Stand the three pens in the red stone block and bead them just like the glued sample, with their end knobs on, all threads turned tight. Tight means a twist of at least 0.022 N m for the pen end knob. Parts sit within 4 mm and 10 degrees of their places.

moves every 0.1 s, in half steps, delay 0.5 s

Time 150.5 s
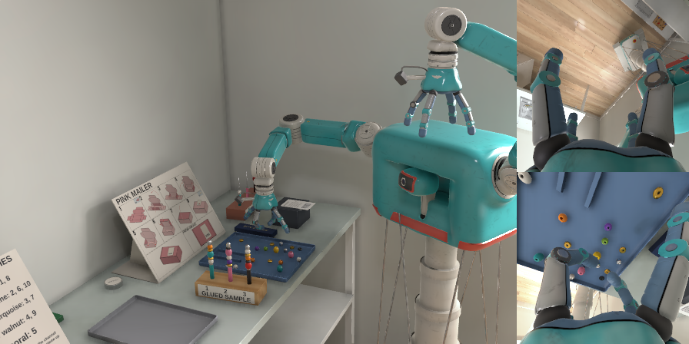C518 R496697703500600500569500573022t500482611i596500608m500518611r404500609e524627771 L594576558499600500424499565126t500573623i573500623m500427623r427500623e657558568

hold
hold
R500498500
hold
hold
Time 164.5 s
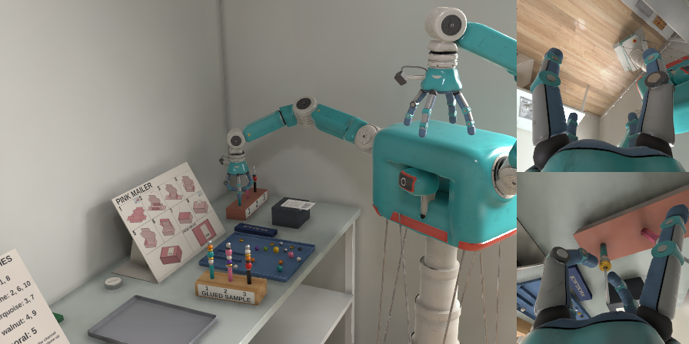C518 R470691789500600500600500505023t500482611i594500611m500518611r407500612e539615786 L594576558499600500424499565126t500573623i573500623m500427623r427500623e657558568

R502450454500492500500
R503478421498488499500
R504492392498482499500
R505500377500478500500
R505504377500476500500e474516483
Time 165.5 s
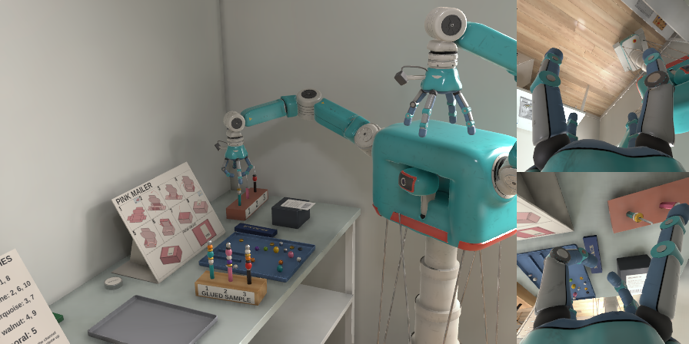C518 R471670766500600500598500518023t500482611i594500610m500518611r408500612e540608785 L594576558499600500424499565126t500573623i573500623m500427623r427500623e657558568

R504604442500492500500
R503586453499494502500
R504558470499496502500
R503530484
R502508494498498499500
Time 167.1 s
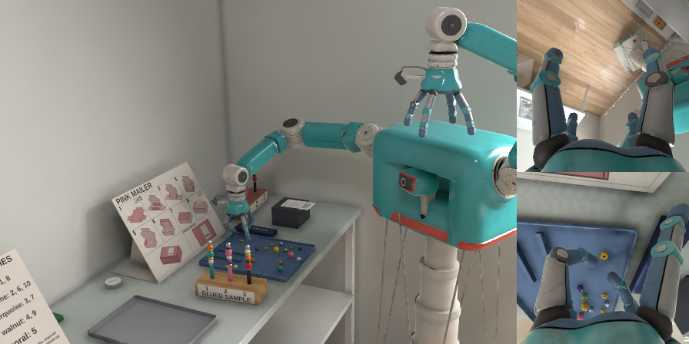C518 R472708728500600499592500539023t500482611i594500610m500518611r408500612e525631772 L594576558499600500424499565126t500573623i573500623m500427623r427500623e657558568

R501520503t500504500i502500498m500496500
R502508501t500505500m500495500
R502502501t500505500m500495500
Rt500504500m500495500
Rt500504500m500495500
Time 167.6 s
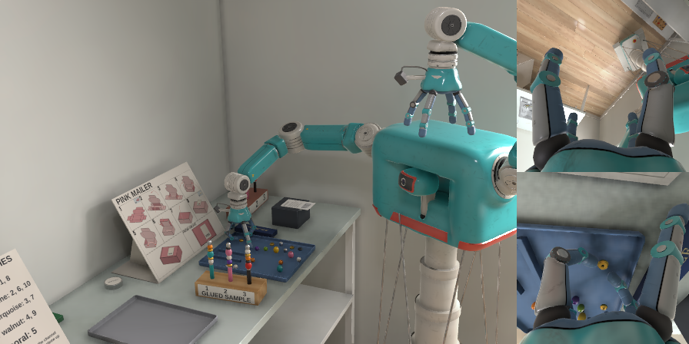C518 R473717728500600500592500539023t500482611i594500610m500518611r408500612e525635771 L594576558499600500424499565126t500573623i573500623m500427623r427500623e657558568

Rt500500499i502500498m500498499
Rt500502498i499500500m500495497r499500499
Ri497500502r502500501
Rt500503498i496500503m500495497r503500503
Rr504500503
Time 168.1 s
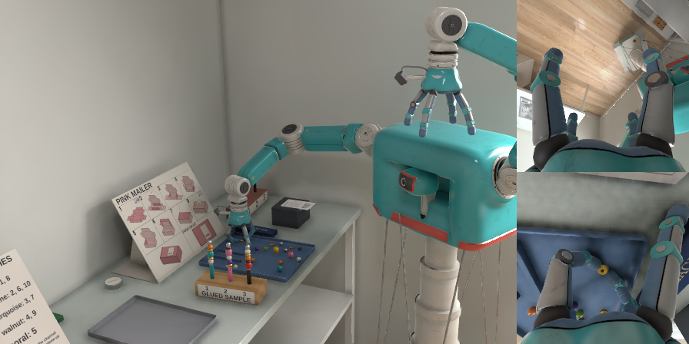C518 R473718728500600499592500539013t500487611i594500611m500513611r407500612e524636771 L594576558499600500424499565126t500573623i573500623m500427623r427500623e657558568

R502500501502500501500i498500501r504500503
hold
Rt500503499i499500501r505500504
hold
hold
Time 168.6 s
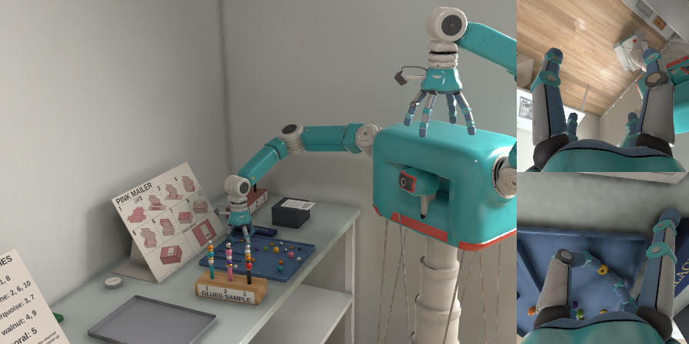C518 R473718728500600499592500539012t500487610i589500615m500512610r408500613e524636771 L594576558499600500424499565126t500573623i573500623m500427623r427500623e657558568

R501492503
R501480503m500496498r504500503
R501460503t500502499m500497499r502500501
R501436504i501500499
R503410522500504500500m500498499r498500499
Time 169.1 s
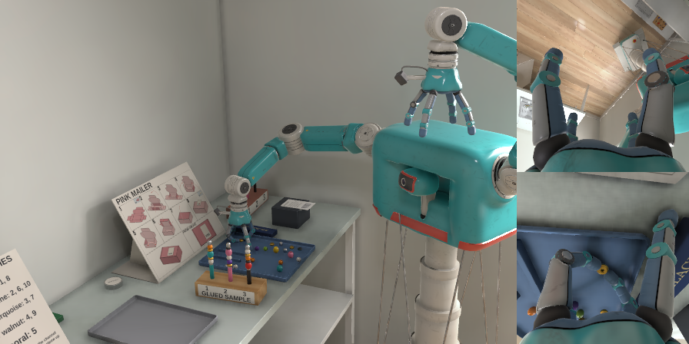C518 R473718728500600500592500539011t500488611i588500616m500512610r409500613e524636771 L594576558499600500424499565126t500573623i573500623m500427623r427500623e657558568

R503394543500506500500i502500498
R504388564500508500500t500502498r496500497
R505390575500510500500i504500497r497500498
R505396582500510500500
R505402588501512498500m500498499
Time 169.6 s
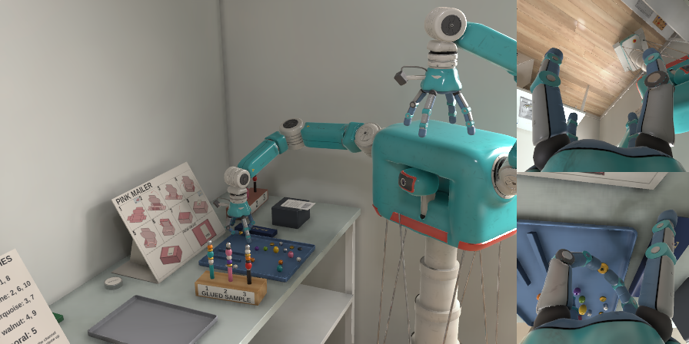C518 R473708729500600500592500539011t500487611i587500616m500512611r415500617e525632772 L594576558499600500424499565126t500573623i573500623m500427623r427500623e657558568

R505414599500514500500i504500497
R506432609500516500500
R507458620500518500500
R509480627501518498500
R507498631500516500500
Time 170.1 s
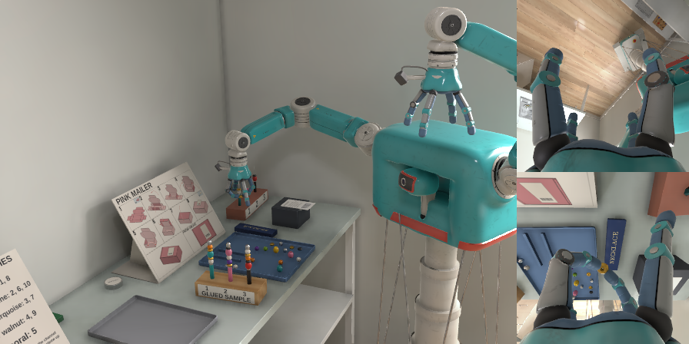C518 R474680748499600500595501531012t500487611i587500616m500512611r410500614e535614782 L594576558499600500424499565126t500573623i573500623m500427623r427500623e657558568

R506510628500516500500
R506520622500514500500
R507524607500512500500
R506518578502508501500
R503510547502504501500
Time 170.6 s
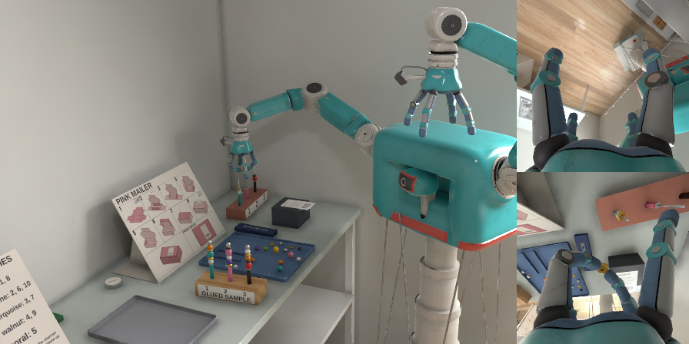C518 R476667779500600500599500516012t500487611i588500615m500512611r410500614e546602787 L594576558499600500424499565126t500573623i573500623m500427623r427500623e657558568

R503504522
hold
hold
hold
R500496500500502500500
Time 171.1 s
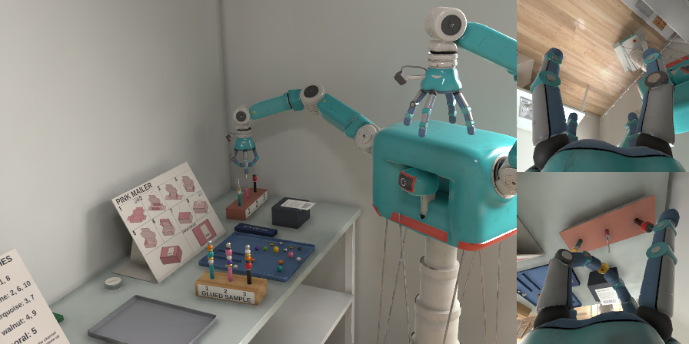C518 R478672806500600499600500505012t500487611i588500615m500512611r410500614e546603788 L594575558499600500424499565126t500573623i573500623m500427623r427500623e657558568

hold
hold
R499510502
R499522504
R499522504
R501516503
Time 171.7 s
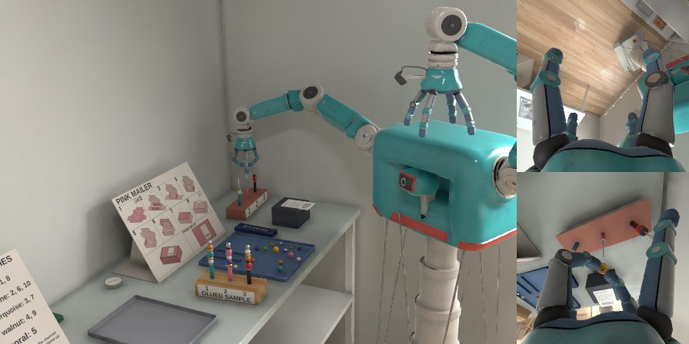C518 R478673808500600500600500504012t500487611i588500615m500512611r410500614e546604788 L594575558499600500424499565126t500573623i573500623m500427623r427500623e657558568

R502510501
R502508501
R502506501
hold
hold
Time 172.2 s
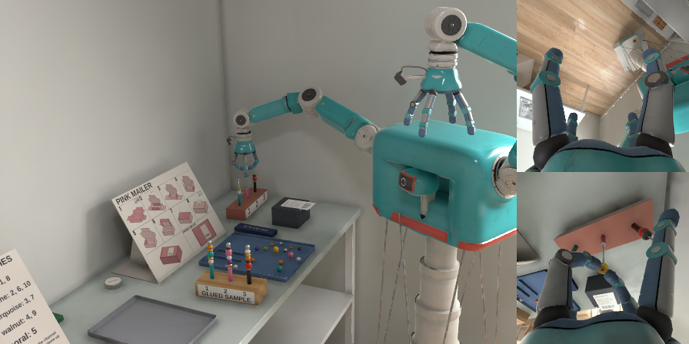C518 R477677809500600500600500504012t500487611i588500615m500512611r410500614e545606788 L594575558499600500424499565126t500573623i573500623m500427623r427500623e657558568

R500496500
hold
hold
hold
R502514501
R502532501
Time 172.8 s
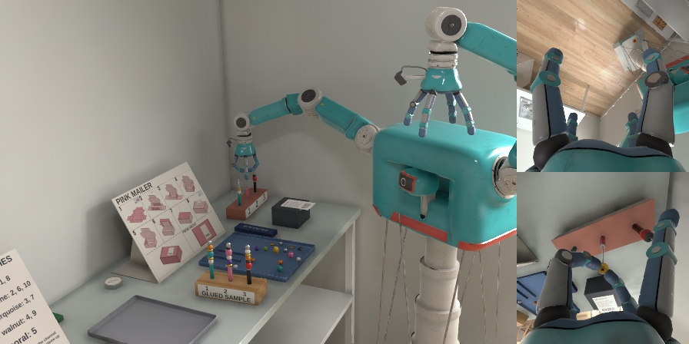C518 R478679809500600500600500504012t500487611i588500615m500512611r410500614e544607788 L594576558499600500424499565126t500573623i573500623m500427623r427500623e657558568

R502550501
R500558500
R502552501
R502538501
R502520501
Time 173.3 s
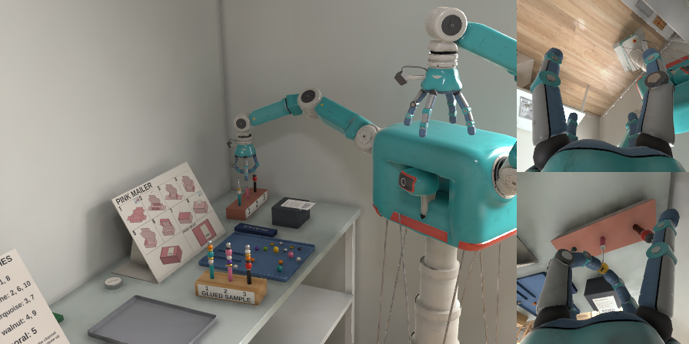C518 R478681809500600500600500504012t500487611i588500615m500512611r410500614e544607788 L594576558499600500424499565126t500573623i573500623m500427623r427500623e657558568

hold
hold
hold
hold
hold
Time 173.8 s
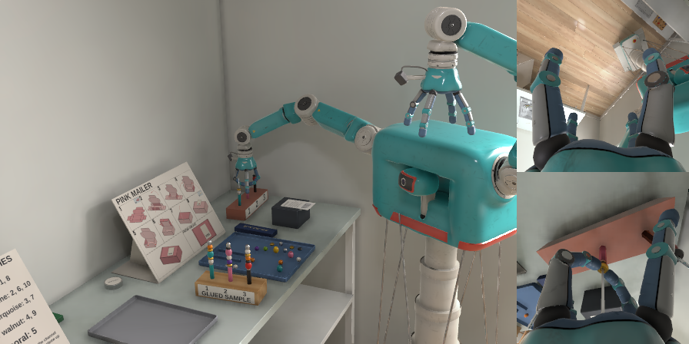C518 R478694809500600500600500504012t500487611i588500615m500512611r410500614e542613788 L594576558499600500424499565126t500573623i573500623m500427623r427500623e657558568

hold
Rt500501499i501500499m500499500
Rt500500499i501500500m500499500
Rt500498500m500502500
Rt500497500i501500499m500503500
Rt500496501m500505500
Rt500496500i503500497m500505500r497500498
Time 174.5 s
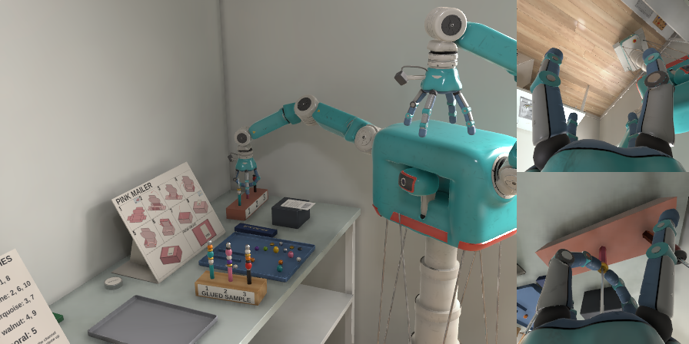C518 R478694809500600500600500504012t500488611i588500615m500512611r410500614e541614788 L594576558499600500424499565126t500573623i573500623m500427623r427500623e657558568

Rt500497500i505500496r496500496
Rt500498500i506500495
Ri505500496
Ri504500497r498500498
R500494500
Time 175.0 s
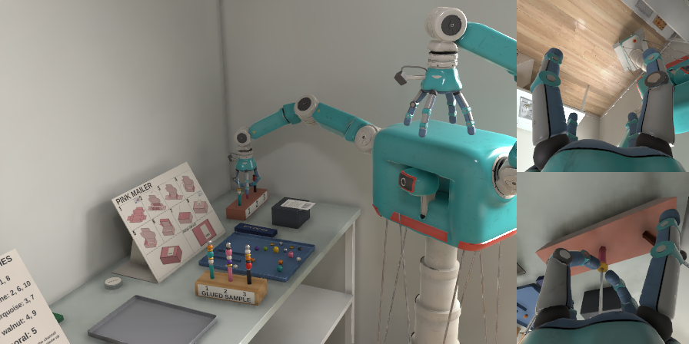C518 R478694809500600500600500504017t500485611i588500615m500515611r410500614e541614788 L594576558499600500424499565126t500573623i573500623m500427623r427500623e657558568

R500490500
R500472500r496500497
R502448501
R502422501
R500404500r497500497
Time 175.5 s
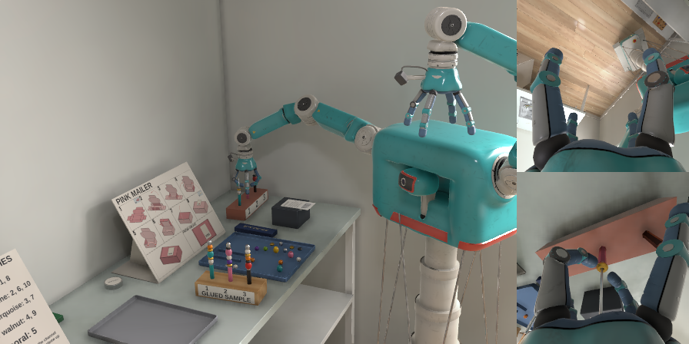C518 R478694809500600500600500504024t500481611i596500609m500518611r410500614e541614788 L594576558499600500424499565126t500573623i573500623m500427623r427500623e657558568

R500412500r497500497
R500438500r497500497
R501464503
Rr497500497
hold
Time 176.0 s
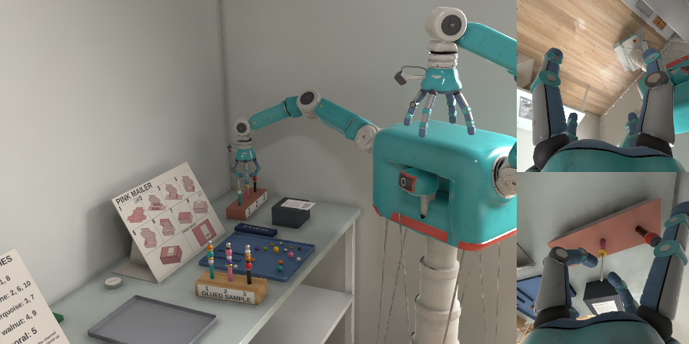C518 R478681808500600500600500504024t500481611i596500609m500518611r407500612e544609788 L594575558499600500424499565126t500573623i573500623m500427623r427500623e657558568

R500498500
hold
Rt500498502i499500501m500502502r497500498
Rt500487510i494500505m500514510r502500502
Rt500469514i485500510m500533515r511500507
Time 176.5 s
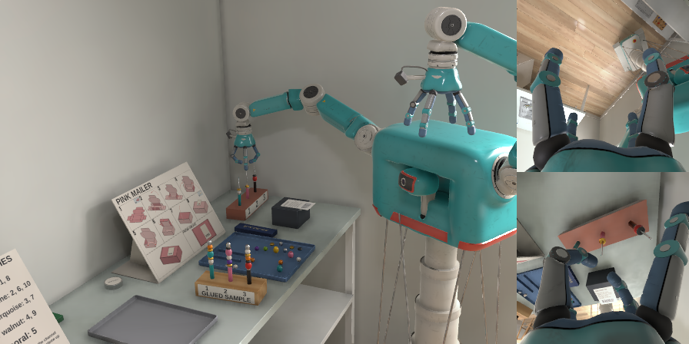C518 R478670809500600500600500504024t500481611i596500609m500518611r408500612e546604788 L594576558499600500424499565126t500573623i573500623m500427623r427500623e657558568

Rt500454510i480500512m500547510r518500510
Rt500463504i482500510m500542503r517500509
Rt500474498m500526497
hold
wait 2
R504498482500496500500t500509500i491500500m500492500r509500500
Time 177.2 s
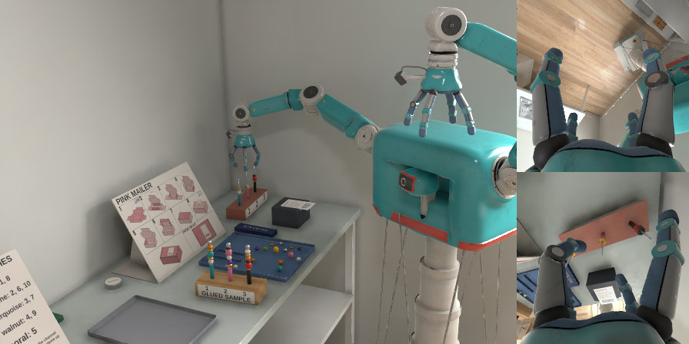C518 R477670809500600500600500504080t500453625i584500618m500547626r417500618e546604788 L594576558499600500424499565126t500573623i573500623m500427623r427500623e657558568

R505498460500494500500t500512500i488500500m500488500r512500500
R508498425500488500500t500511500i489500500m500488500r511500500
R512498392500482500500t500508499i490500499m500489499r511500499
R515496372500478500500t500506500i489500500m500489500r511500500
R513498363500476500500t500505500i489500500m500488500r512500500
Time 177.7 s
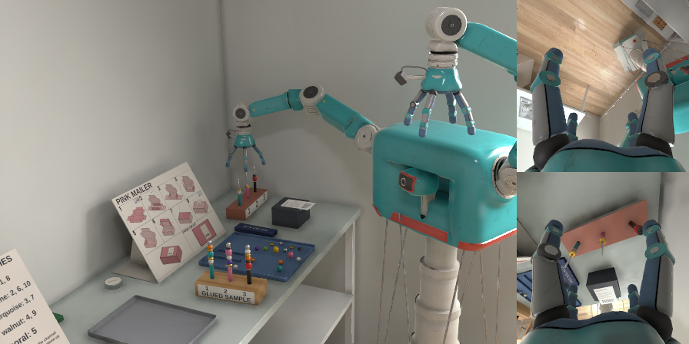C518 R477670809500600500600500504126t500427623i573500623m500572623r427500623e546604788 L594576558499600500424499565126t500573623i573500623m500427623r427500623e657558568

R515504360498472499500t500506500i488500500m500488500r512500500
R516510362498472499500t500507500i488500500m500488500r512500500
R515518364498472499500t500508500i488500500m500488500r512500500
R515530366498472499500t500508500i488500500m500488500r512500500
R513546370498474499500t500509500i488500500m500488500r512500500e447558481
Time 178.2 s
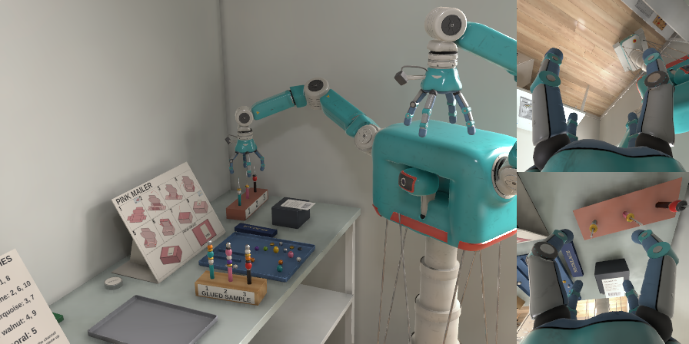C518 R480670786500600500598500517100t500442623i556500623m500555623r444500623e550598788 L594575558499600500424499565126t500573623i573500623m500427623r427500623e657558568

R513558376500476500500t500508500i488500500m500488500r512500500
R513570382500478500500t500512500i487500500m500488500r512500500
R513582391498482499500t500512500i487500500m500488500r512500500
R512584401497486501500t500513500i488500500m500489500r512500500
R511578415499490502500t500513500i494500500m500494500r506500500
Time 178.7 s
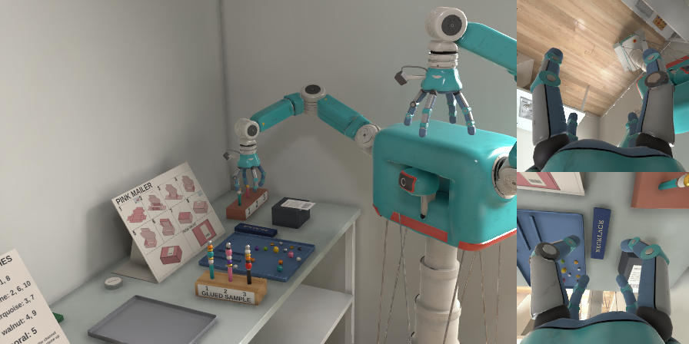C518 R483674749500600500591500542072t500452623i539500623m500538623r461500623e543605786 L594576558499600500424499565126t500573623i573500623m500427623r427500623e657558568

R508558437500494500500t500513500i495500500m500495500r505500500
R504536461500496500500t500503499i495500498m500495498r505500498
R504514482t500502498i492500497m500493497r508500497
Rt500502499i498500499m500498499r502500499
Rt500506499i496500499m500497499r503500499
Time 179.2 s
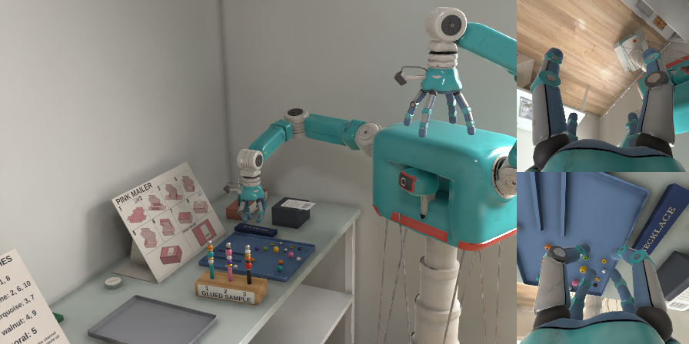C518 R486695717500600500581500558039t500469624i522500624m500522624r478500624e527625775 L594576558499600500424499565126t500573623i573500623m500427623r427500623e657558568

hold
Ri498500499
Rt500500502i504500502m500504502r497500502
Rt500500501i501500500m500499500r501500500
Ri504500502m500504502r496500502
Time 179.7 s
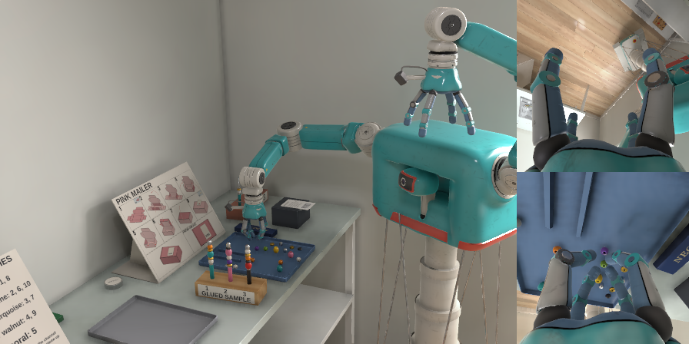C518 R487704708500600500579500561022t500479622i514500622m500514622r486500622e523633768 L594575558499600500424499565126t500573623i573500623m500427623r427500623e657558568

hold
Ri503500501m500503501r497500501
R502500501
R501512503
R503524503
R503536503
R503544503
R503536503
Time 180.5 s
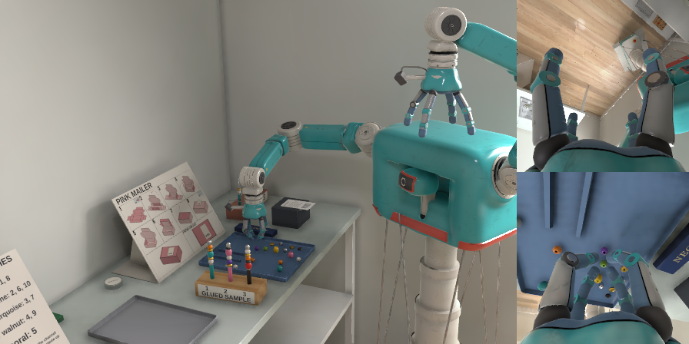C518 R487704708500600500579500561020t500484623i516500623m500517623r483500623e523633768 L594576558499600500424499565126t500573623i573500623m500427623r427500623e657558568

R501520503t500503500i496500500m500496500r505500500
R500508500t500504500i495500500m500495500
Ri495500500m500495500r506500500
R502498501t500504501i494500500m500494500r506500500
Rt500501500i498500499m500498499r503500499
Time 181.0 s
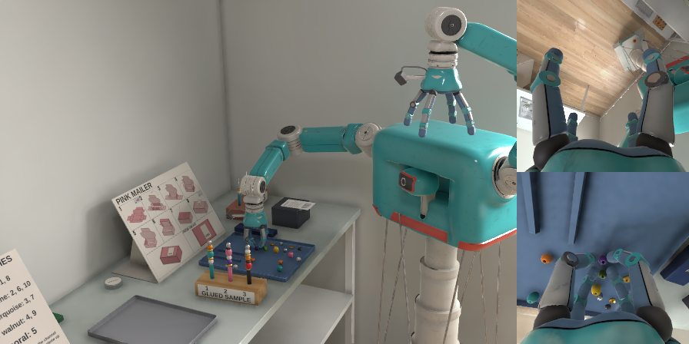C518 R487713708500600500579500561020t500484623i517500623m500517623r483500623e523637768 L594576558499600500424499565126t500573623i573500623m500427623r427500623e657558568

Rt500504497i492500495m500492495r508500495
Rt500508495i487500492m500487492r513500492
Rt500510494i484500491m500485491r515500491
Rt500509495i485500492m500486492
hold
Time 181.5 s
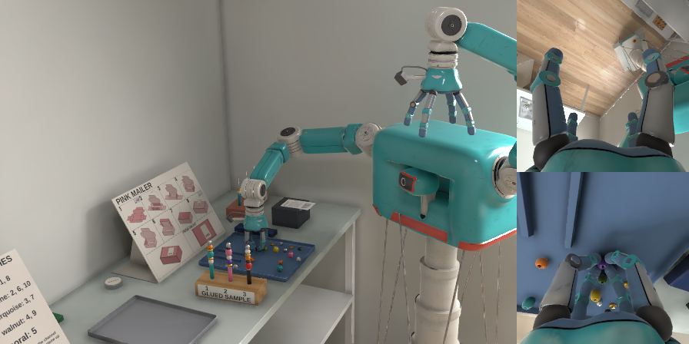C518 R487715708500600500579500561013t500487624i513500624m500513624r487500625e523638767 L594576558499600500424499565126t500573623i573500623m500427623r427500623e657558568

hold
R500480500
R499458502
R499430510500502500500
R498408525500504500500
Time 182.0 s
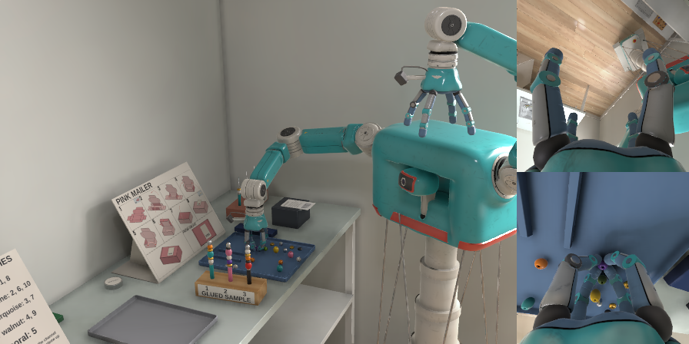C518 R487715708500600500579500561010t500488622i512500623m500512623r488500623e523638767 L594576558499600500424499565126t500573623i573500623m500427623r427500623e657558568

R495398555500508500500
R493400586500514500500
R492408602500518500500
R490414608500518500500
R488422614500522500500
